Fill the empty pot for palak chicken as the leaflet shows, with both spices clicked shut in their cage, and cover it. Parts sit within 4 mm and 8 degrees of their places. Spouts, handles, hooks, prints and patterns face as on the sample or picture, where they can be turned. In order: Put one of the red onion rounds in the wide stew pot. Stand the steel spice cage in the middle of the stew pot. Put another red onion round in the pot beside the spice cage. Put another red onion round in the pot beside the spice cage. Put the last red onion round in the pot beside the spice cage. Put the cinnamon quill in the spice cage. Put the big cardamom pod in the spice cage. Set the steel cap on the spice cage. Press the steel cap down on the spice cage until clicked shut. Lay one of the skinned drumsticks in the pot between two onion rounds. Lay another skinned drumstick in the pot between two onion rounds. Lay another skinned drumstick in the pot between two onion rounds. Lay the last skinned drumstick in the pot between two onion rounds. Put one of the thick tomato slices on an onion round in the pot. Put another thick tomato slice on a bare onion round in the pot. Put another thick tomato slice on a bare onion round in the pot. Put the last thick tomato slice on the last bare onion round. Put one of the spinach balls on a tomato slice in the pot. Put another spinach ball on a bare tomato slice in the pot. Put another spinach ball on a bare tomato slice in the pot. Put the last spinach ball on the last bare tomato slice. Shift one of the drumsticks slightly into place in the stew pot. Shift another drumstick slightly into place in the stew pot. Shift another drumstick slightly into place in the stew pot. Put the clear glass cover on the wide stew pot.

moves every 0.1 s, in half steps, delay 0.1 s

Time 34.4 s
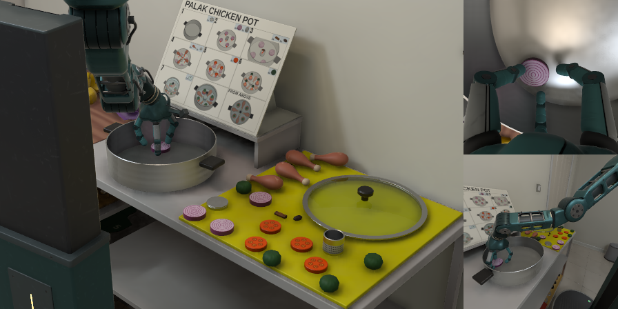C527 R449738730500600508422505438061t500462652i533519652m466520653e438666650

R497508493
R497506493
R499502495
R499496497t500501501
R501490498
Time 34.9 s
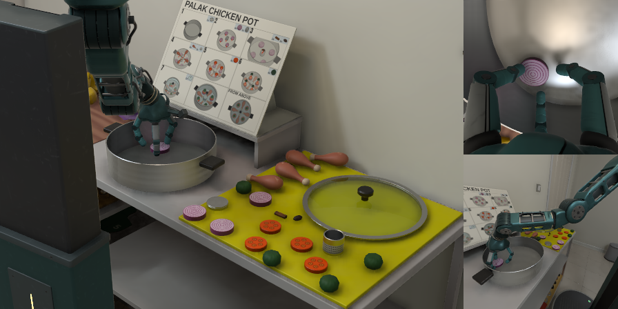C527 R449738729500600508422505438061t500461652i533519652m466520653e437667649

hold
R500496500499500502500
Rt500500499
hold
hold
hold
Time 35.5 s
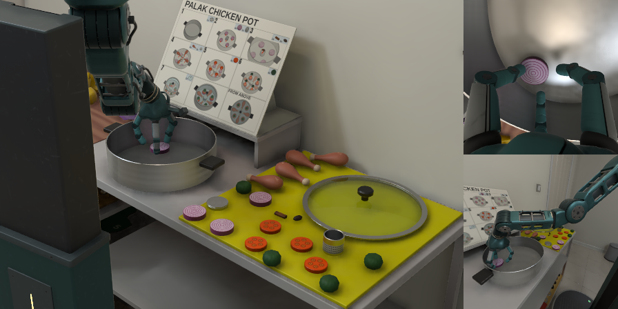C527 R449737729499600507422504438061t500462652i533519652m466520653e438667649

R499484497
R502466492
R509444482500502500500
R519428469500504500500i499500500m501499500
R537434450497508501500
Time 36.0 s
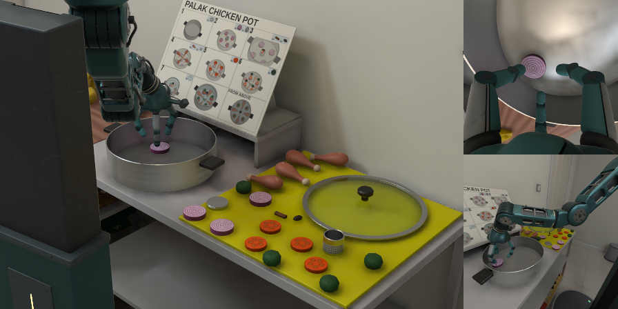C527 R450727726499600508421504439061t500462652i533519652m466520653e438670646

R554450434497512501500
R564472426497516501500
R571490421497518501500
R572498420497520501500
R571500421497522501500
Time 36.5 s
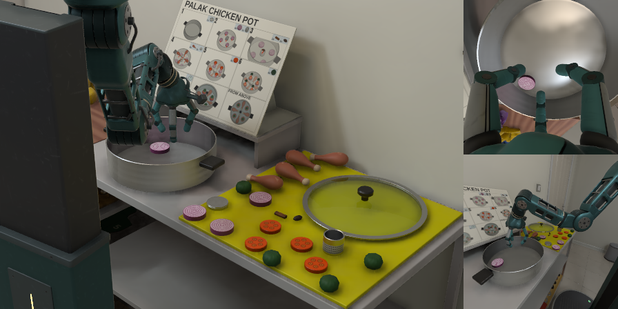C527 R466718707499600507413503450059t500462652i533519652m467519653e444678633

R571500421497524501500
R571502421497524501500
R572502424497524501500
R572500424497526501500
R570500423497526501500
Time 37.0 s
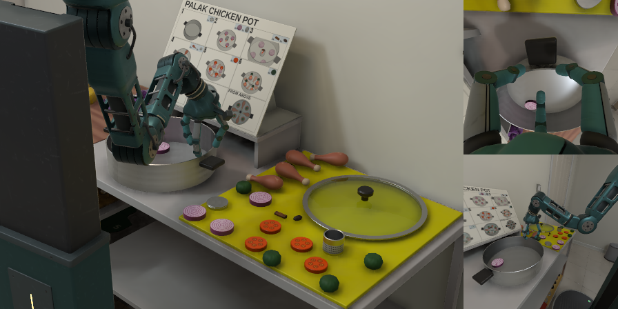C527 R486718686499600505404501471059t500462652i533519652m467519653e449684620

R571500421497526501500
R571500421497528501500
R570502423497530501500
R570500423498530499500
R570500423497530498500
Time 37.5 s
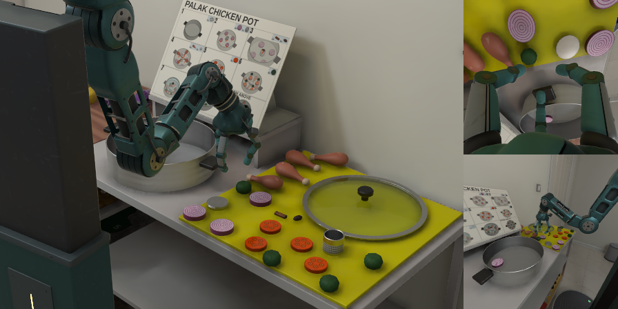C527 R505718664499600504400499498059t500462652i533519652m467519653e453686612

R571500421496530500500
R571500421497530501500
R570500423497530501500
R570500423498530499500
R570500423498528499500
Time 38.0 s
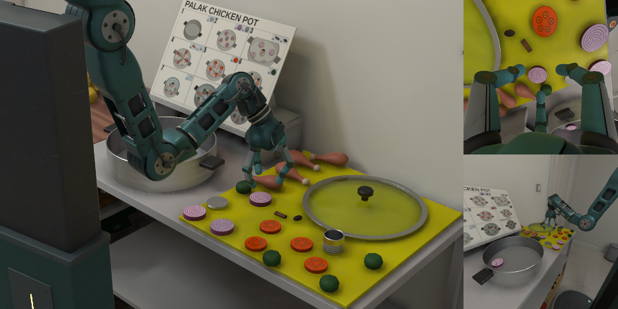C527 R525718642499600503404498526059t500462652i533519652m467519653e460685608

R570500423498528499500
R573500423498528499500
R571502421498526499500
R570506423497524498500
R570508423497524498500
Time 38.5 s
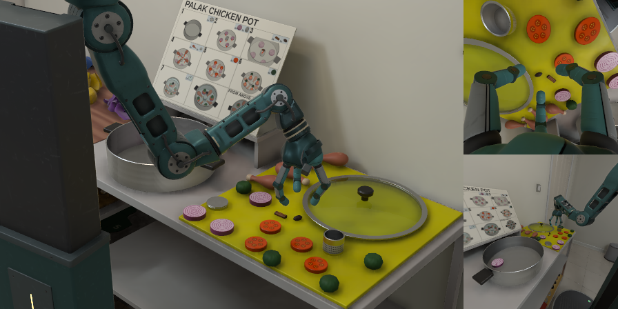C527 R545718621500600502414499551059t500462652i533519652m467519653e471682605

R569510425498522499500
R564514429498518499500
R549514446498514499500
R533510464498510499500
R515506483
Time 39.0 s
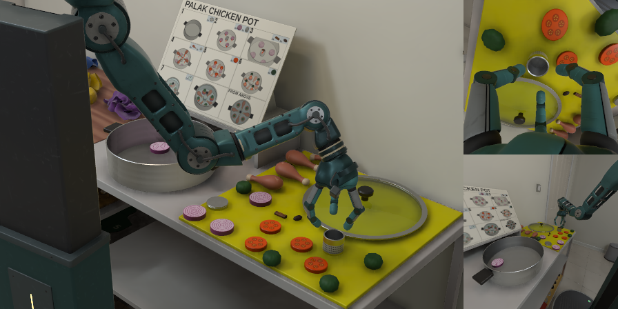C527 R561722602500600501424499565059t500462652i533519652m467519653e484677601

hold
hold
hold
hold
hold
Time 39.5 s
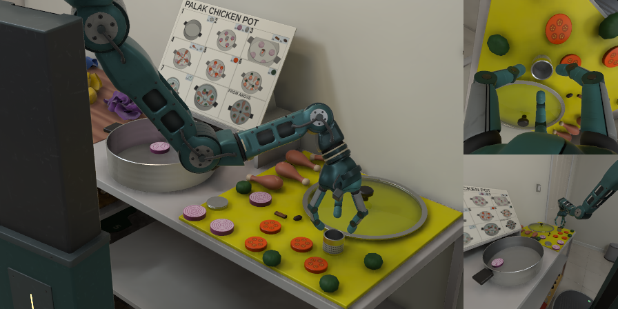C527 R562722601500600500425500566059t500462652i533519652m467519653e485676600

R496518502
R492538505
R495544504
R499540502
R500532500
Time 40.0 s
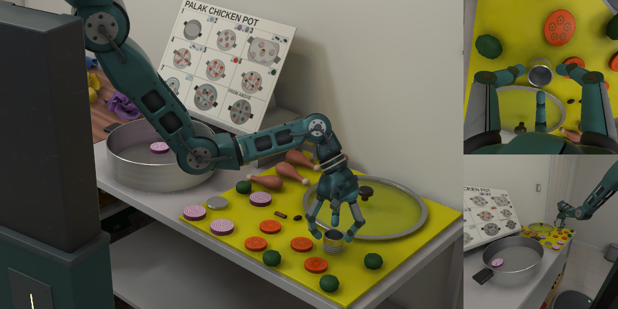C527 R561729602500600500425500566059t500462652i533519652m467519653e484677600

R500522500
R500512500
hold
hold
Rt500502500i498499500m503498500
Rt500508500i493496500m508496500
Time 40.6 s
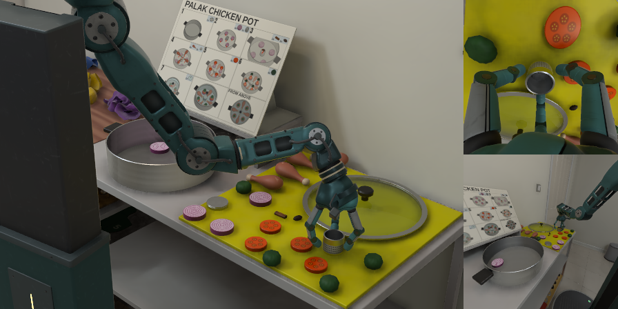C527 R561734602500600500424500566059t500462652i533519652m467519653e483677600

Rt500511500i491495500m510494500
Rt500503500i495497499m505497499
Ri499500500m501500500
Rt500504498i494496497m507496497
Rt500511497i487493495m513492495
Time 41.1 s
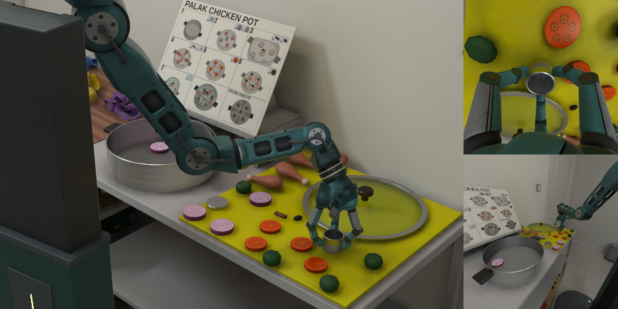C527 R561734602500600500425500566046t500468652i527516652m473515653e483677600

Rt500514495i483490493m518490492
Rt500513496
hold
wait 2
R500482500
R496464502
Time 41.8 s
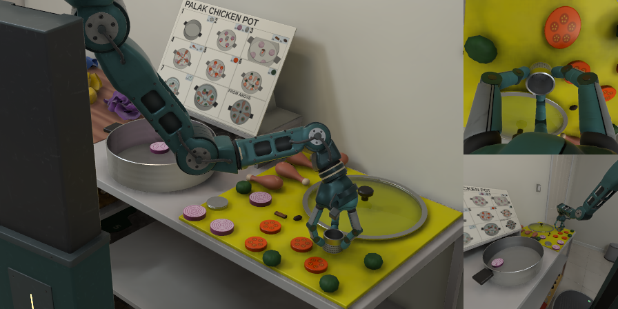C527 R561734602500600500425500566042t500470652i525515652m475514652e483677600

R480450518500496500500
R461444537500490500500
R445454556500484500500
R433470567499480502500
R428480573499476502500
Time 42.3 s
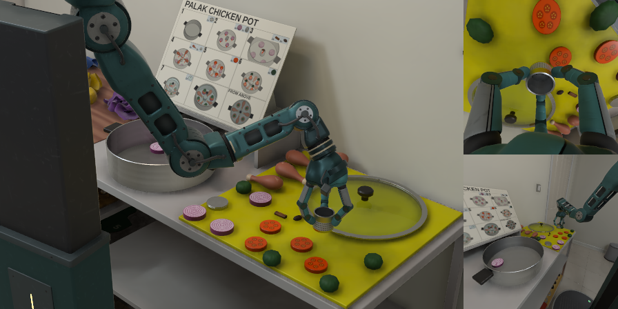C527 R554722609501600500420500560042t500470652i525515652m475514652e478680602

R427484575502476501500
R428486573502474501500
R428486573502472501500
R425486574499472502500
R427486575499472502500
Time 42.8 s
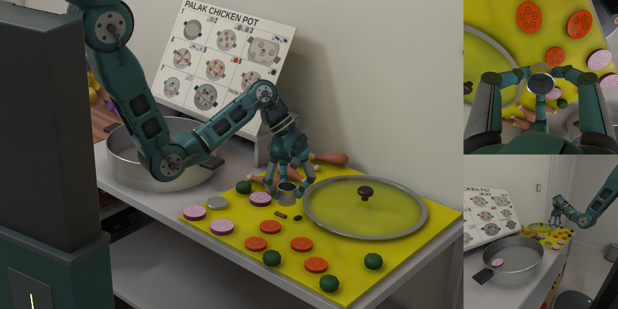C527 R534717630501600500408501539042t500470652i525515652m475514652e464685605

R428486573502470501500
R428486573502468501500
R428488573502468501500
R428488573501468503500
R427490575501466503500
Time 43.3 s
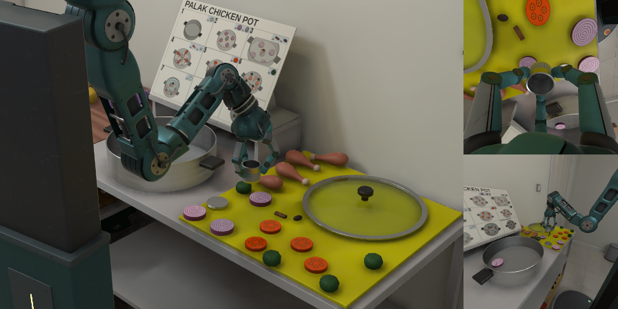C527 R513713650501600500401501511042t500470652i525515652m475514652e456686608

R427492575500466500500
R427494575500468500500
R427496575502468501500
R428498573502468501500
R428498573502470501500
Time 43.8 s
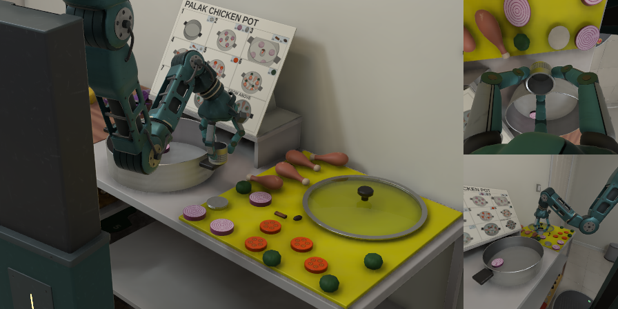C527 R493712671501600500402501479042t500470652i525515652m475514652e451686614

R427498575502470501500
R425500574501470503500
R425500574499472502500i484492494m517491493
R427498575502474501500
R428498573502476501500
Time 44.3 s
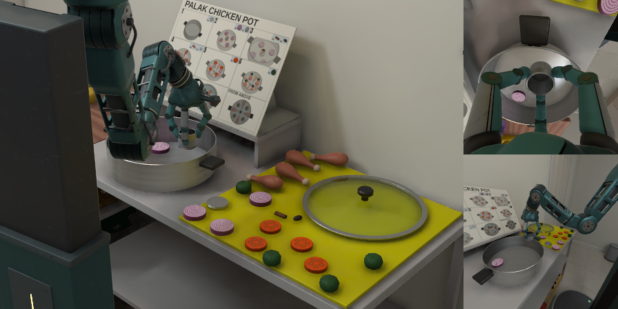C527 R472711691500600499412500452042t500470652i525515652m475514652e446682625

R432500569502480501500i484492494m517491493
R447500552502484501500i484492494m517491493
R465498535502488501500i484492494m517491493
R483498516i484492494m517491493
Ri484492494m517491493
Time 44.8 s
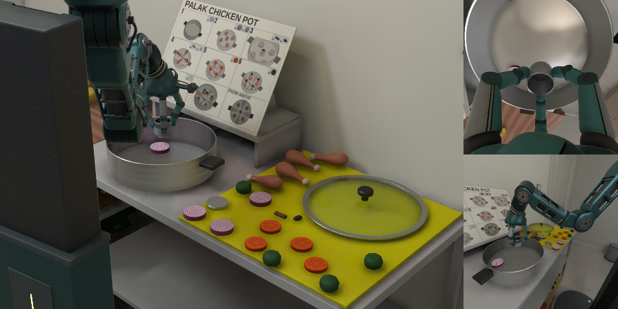C527 R456711707500600500422500438042t500470652i525515652m475514652e441678635

Ri484492494m517491493
Ri484493494m517491493
R500500500i484493494m517491493
Ri484493494m517491493
Ri484493494m517491493
Ri484493494m517491493
R500502500i484493494m517491493
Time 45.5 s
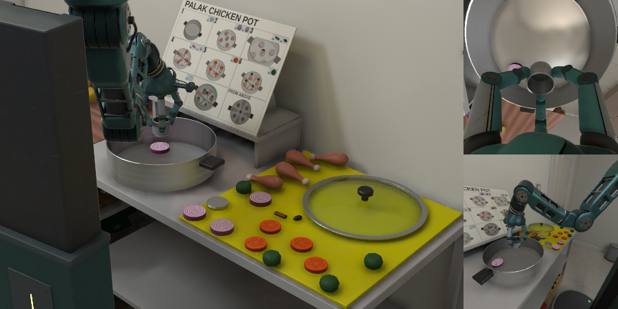C527 R455711708500600501422500437042t500470652i525515652m475514652e441678635

R502522501i484493494m517491493
R500546500i484493494m517491493
R500568500i484493494m517491493
R500578500i484493494m517492493
R501572498i484493494m517492493
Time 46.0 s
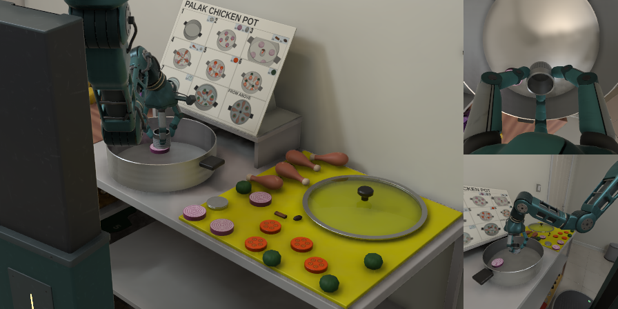C527 R455723708500600500422500437042t500470652i525515652m475514652e441679633

R500556500i484493494m517492493
R500538500i484493494m517492493
R500524500t500510497i488495496m513494495
R500512500t500503499i496498499m505498499
Rt500499500i501500500m499500500
